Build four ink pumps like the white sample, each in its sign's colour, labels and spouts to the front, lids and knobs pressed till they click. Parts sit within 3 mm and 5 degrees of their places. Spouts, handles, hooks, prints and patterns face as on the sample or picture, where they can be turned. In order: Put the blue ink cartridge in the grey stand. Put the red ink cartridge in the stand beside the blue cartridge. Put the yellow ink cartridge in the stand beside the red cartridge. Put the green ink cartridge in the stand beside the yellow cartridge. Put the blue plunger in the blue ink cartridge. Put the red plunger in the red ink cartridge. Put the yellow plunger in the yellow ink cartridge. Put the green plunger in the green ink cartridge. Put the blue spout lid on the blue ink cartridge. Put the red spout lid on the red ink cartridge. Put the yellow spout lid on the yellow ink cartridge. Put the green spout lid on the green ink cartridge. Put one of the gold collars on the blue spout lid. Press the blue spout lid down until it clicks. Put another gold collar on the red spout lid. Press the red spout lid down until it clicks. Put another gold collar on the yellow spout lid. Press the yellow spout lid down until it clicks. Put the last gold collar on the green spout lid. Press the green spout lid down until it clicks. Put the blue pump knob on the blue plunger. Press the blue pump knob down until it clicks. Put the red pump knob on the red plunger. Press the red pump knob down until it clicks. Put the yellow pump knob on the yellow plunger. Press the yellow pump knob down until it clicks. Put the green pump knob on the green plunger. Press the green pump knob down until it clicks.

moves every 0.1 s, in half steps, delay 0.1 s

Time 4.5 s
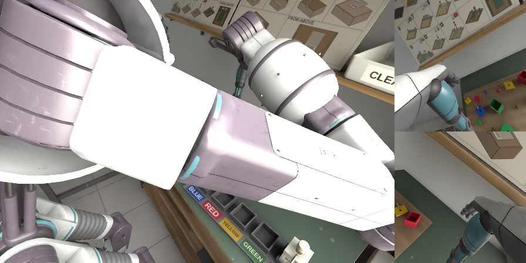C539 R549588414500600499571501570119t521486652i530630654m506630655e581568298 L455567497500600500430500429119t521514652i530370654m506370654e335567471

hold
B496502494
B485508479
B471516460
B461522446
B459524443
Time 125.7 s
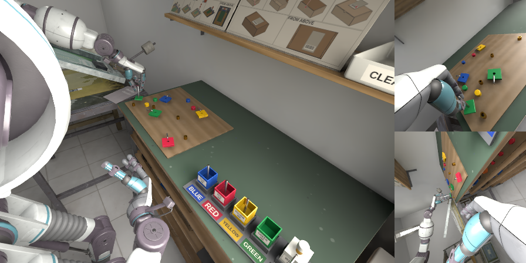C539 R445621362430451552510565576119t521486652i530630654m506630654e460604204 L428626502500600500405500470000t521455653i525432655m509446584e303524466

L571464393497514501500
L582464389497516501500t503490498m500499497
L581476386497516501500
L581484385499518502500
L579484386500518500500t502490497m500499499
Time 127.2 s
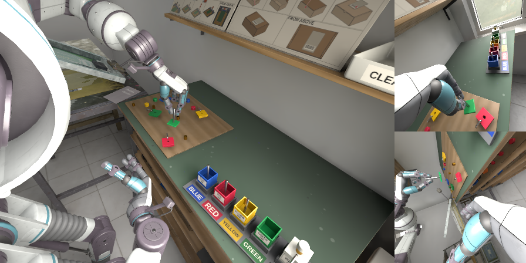C539 R445621362430451552510565576119t521486652i530630654m506630655e460604204 L487608416497600498401498517000t521455653i525432655m509444579e383526497

L579484386497522501500e665500485
L581484386497522501500e661498475
L579484386498522499500t503491497e656498464
L579486386498520499500e652496454
L581486386498520499500e644496446
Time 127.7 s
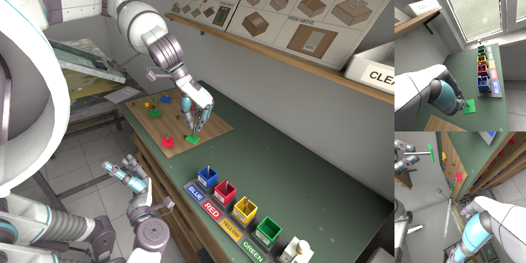C539 R445621362430451552510564576119t521486652i530630654m506630654e460604204 L505604390496600498406497534000t521455653i525432655m509444579e416526492

L581482386498520499500e638494437
L581484386496520498500e629496431
L581484386496520498500e623496424
L581486386498518499500e617496419
L581486386498518499500e609496412
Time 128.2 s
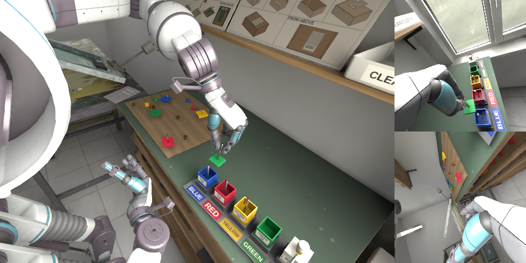C539 R445621362430451552510565576119t521486652i530630654m506630654e460604204 L526601362495600497413497550000t522455653i525432655m509444579e451524476

L581490386498516499500e602498408
L581498386496516498500e596506402
L580510388497514497500e584516403
L573526400497512497500e572526407
L562542415499510497500
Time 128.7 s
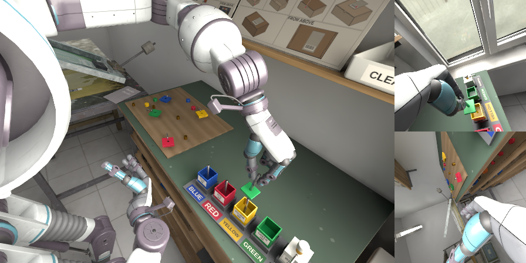C539 R445621362430451552510564576119t521486652i530630654m506630654e460604204 L545599333494600497422497562000t522455653i525432655m509444579e477524452

L541558444498508499500
L525556467499506497500
L510546491499504497500
L503532499
L501516503
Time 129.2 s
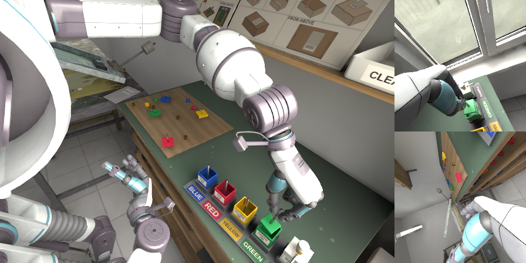C539 R445621362430451552510565576119t521486652i530630654m506630654e460604204 L555611319494600497426497567000t522455653i525432655m509444579e487533438

Lt504490497
hold
hold
hold
hold
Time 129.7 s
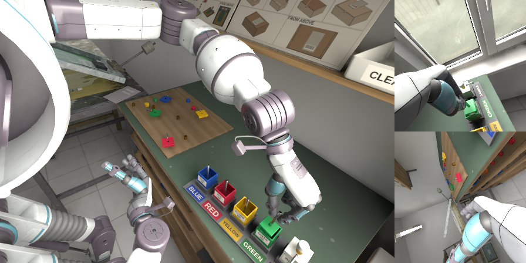C539 R445621362430451552510565576119t521486652i530630654m506630654e460604204 L555613319495600497426498567000t523455653i525432655m509444579e486535438

hold
L502504505496500498500
L503508508494502498500t501491497e493506512
L502510510494502498500
L502508505496500498500
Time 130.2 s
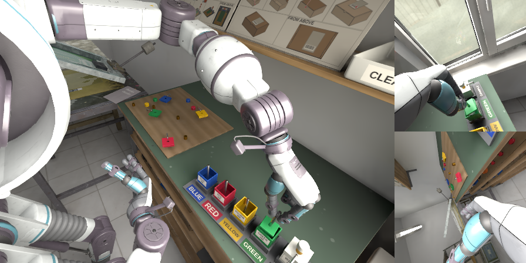C539 R445621362430451552510565576119t521486652i530630654m506630654e460604204 L556614320496600494427501568000t523455653i525432655m509444579e485536439

L500508500
L501508498
L503504499
L506504500
L504504500499500497500
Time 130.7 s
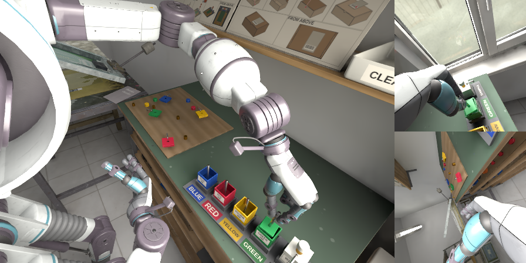C539 R445621362430451552510565576119t521486652i530630654m506630655e460604204 L556616320496600493426502568000t523455653i525432655m509444579e485537440

L498508499500500496500
L494510500499500493500
L491510501499500491500
L492510503
L502500501499500502500
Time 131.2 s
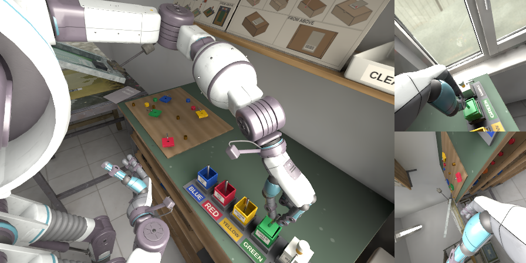C539 R445621362430451552511565576119t521486652i530630654m506630654e460604204 L556617320501600493427506568000t523454653i525432656m509444579e484540441

L504500500500500504500
hold
hold
hold
L501500503
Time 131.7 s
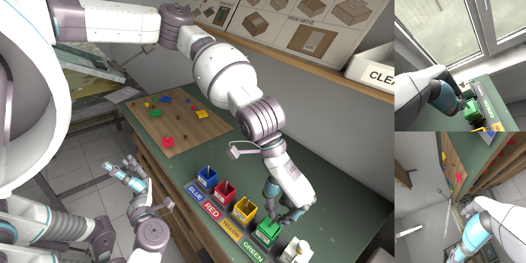C539 R445621362430451552510565576119t521486652i530630654m506630655e460604204 L556617320499600493427505568000t523454653i525432656m509444579e484539440

L501502503t500491498i501512496
L498508504499500497500i501511496
L494514504498500495500t500495499i501508497
L493522506496500494500t501494499i502509497
L492530508496500494500t501493498i502511496
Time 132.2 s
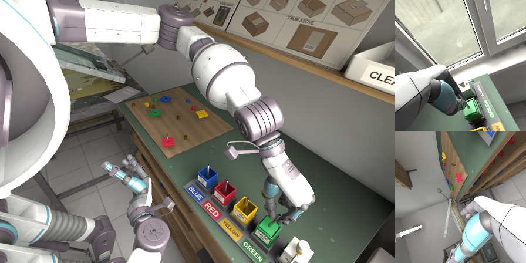C539 R445621362430451552511565576119t521486652i530630654m506630654e460604204 L556617320501600492427506568000t523454653i524431655m509444579e483540441

L493534506496500494500t501492498i502512496
L493530501t500492497
L496520500499500497500t500494498i501506498
L498514499499500497500t500492497i501507497
L500510500i501508497
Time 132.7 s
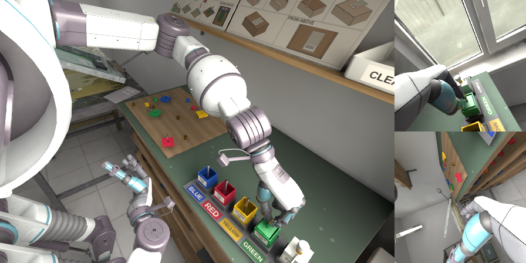C539 R445621362430451552510565576119t521486652i530630654m506630655e460604204 L555624321505599489427511567000t522451652i525436654m509444579e480548444

hold
hold
L500500500
hold
hold
hold
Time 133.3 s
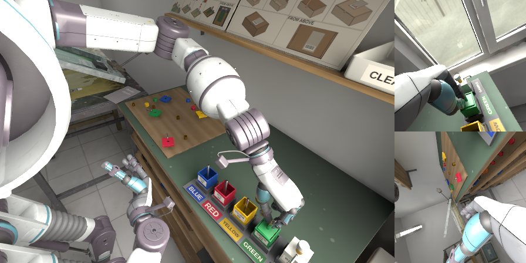C539 R445621362430451552510565576119t521486652i530630654m506630655e460604204 L555625321506599489427512567000t522451652i525436654m509444579e480549444

hold
L502494496504500502500
L500488494508500506500t501495499i501506498m500500501
L503480488515500511500t500502500i500497500m500501507
L504476484521500513500t500509501i499489501m500502510
L505470483524500515500t500510501i499487501m500500508
L504472484524500515500t500508501m500500508e534458449
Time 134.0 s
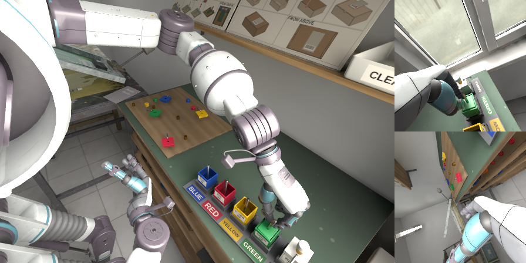C539 R445621362430451552510565576119t521486652i530630654m506630655e460604204 L555621319499600500427499568000t522456653i525430655m509446587e487539436

L505478489518500510500i499496500m500501504e522486464
L500488494510500507500m500500503e511508479
Lm500500501
L500498500
hold
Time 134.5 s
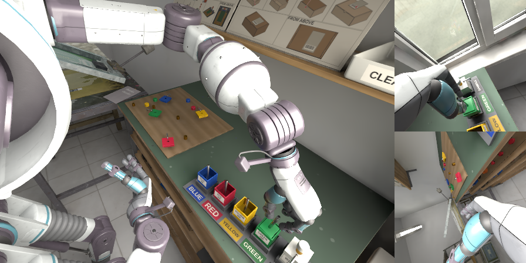C539 R445621362430451552510565576119t521486652i530630654m506630654e460604204 L555617318492599511427487567006t522461653i524423655m509446592e490538430

L501500498
hold
hold
L499498502t500498500i500501500e497512503
L498498504t500495500i501504500e493520506
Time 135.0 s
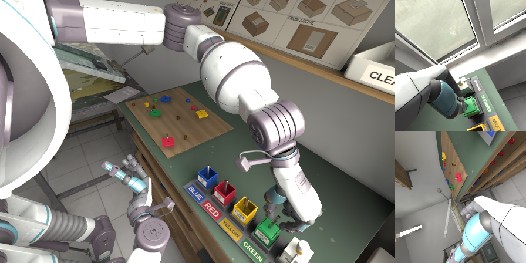C539 R445621362430451552510565576119t521486652i530630654m506630654e460604204 L555617318492599511427487567007t522461653i524423655m509446593e490537430

L498498504e493518506
Lt500495500i501505500
Lt500495500i500504500
Li500504500
Lt499500500i500505500
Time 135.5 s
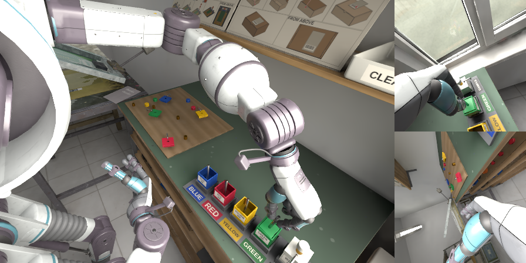C539 R445621362430451552510565576119t521486652i530630654m506630654e460604204 L555617318492599511427487567000t522455654i524428655m509446593e489540431

Lt500497499i500503499
Lt501494498i501506498m500500497
Lt501490497i501508497m500501496
hold
L500500500498500499500t501490497i502509497m500500496
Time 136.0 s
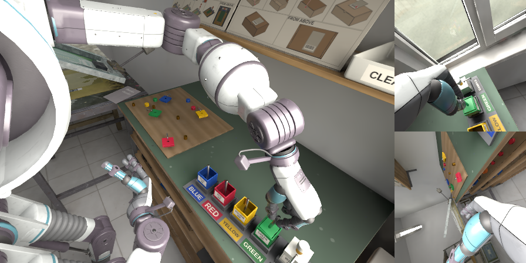C539 R445621362430451552510565576119t521486652i530630654m506630654e460604204 L555617318492599511427487567000t521454653i524430655m509446589e489540431

L503502499493500495500m500500496
L502504501490500493500m500500496
L498506506488500493500m500500496
L494506508489500491500
L492508509489500491500i501509497m500500496
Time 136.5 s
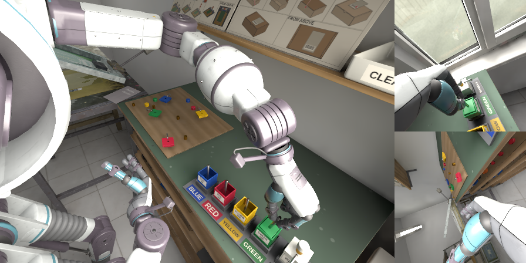C539 R445621362430451552511565576119t521486652i530630654m506630654e460604204 L555617318497600504427495568000t521453653i525430655m509446584e487543434

L492508508492500494500
L498508506494500498500m500499497
L500506500
hold
Lm500499499
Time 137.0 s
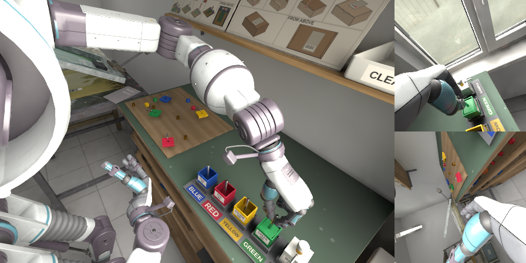C539 R445621362430451552510565576119t521486652i530630654m506630655e460604204 L555618319501600499427501568000t521453653i525430655m509445580e483547439

Lt502490497i501510496
L499508502498500499500t502489497i501511496m500499499
L499514502497498497500
L497522503497496497500
L497524503497496497500
L498526504
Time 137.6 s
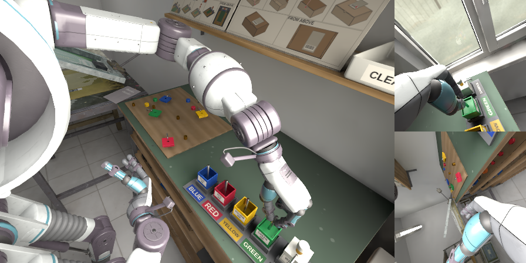C539 R445621362430451552510565576119t521486652i530630654m506630654e460604204 L554620319502600497426504567000t521453653i524430655m509444579e482550440

L499526502498498499500e495514502
L499522502498498499500
L502518501
L502512501
L500510500
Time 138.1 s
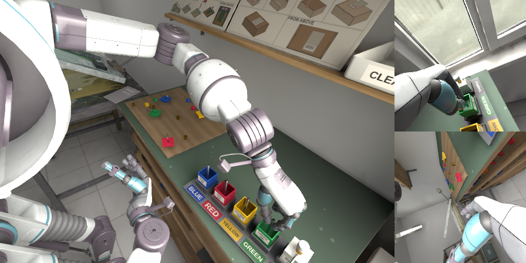C539 R445621362430451552510565576119t521486652i530630654m506630654e460604204 L554624320504600495425506565000t521453653i524430655m509444579e480554440

hold
hold
hold
L500500500
hold
hold
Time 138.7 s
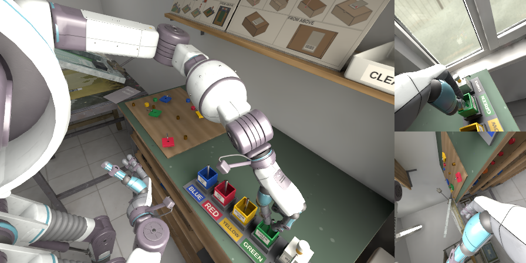C539 R445621362430451552510565576119t521486652i530630654m506630654e460604204 L554625320504600495425506565000t521453653i524430655m509444579e480554441

hold
L500500500
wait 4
Lt501495499i501505499
Lt500501500i500499500
hold
Lt500501500
Lt500501500i500499500
Lt500502500
Lt500506500i499495500m500500502
Li499494500m500501506
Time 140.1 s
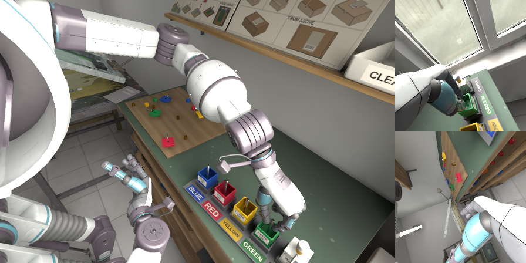C539 R445621362430451552510565576119t521486652i530630654m506630654e460604204 L554625320504600496425506565000t521456653i524428655m509444579e480554441

Li499496500m500501505
Lm500501508
Lm500499505
Lm500499505
L500494500m500500503
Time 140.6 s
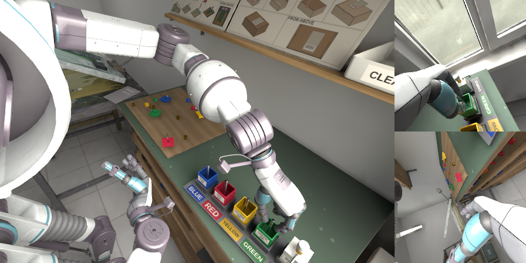C539 R445621362430451552510565576119t521486652i530630654m506630655e460604204 L554625320504600496425506565006t521460653i523423655m509445588e480554441

L500486500m500500503
L502468501
L502450501m500500502
L493446512500502500500
L480458533500506500500m500501502e484464537
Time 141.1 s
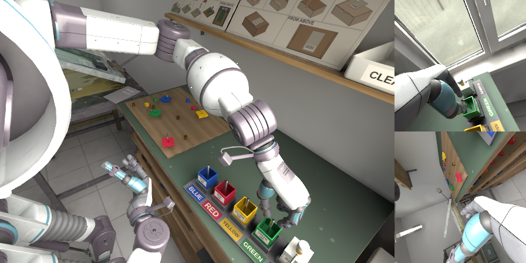C539 R445621362430451552510565576119t521486652i530630654m506630655e460604204 L554616321504600496425506566006t521461653i523423655m509445592e481549442

L464474565500510500500e465466563
L449486594500514500500e443466584
L436498614502518501500e422470597
L431502623502520501500e410466599
L427510626501524503500e406466595
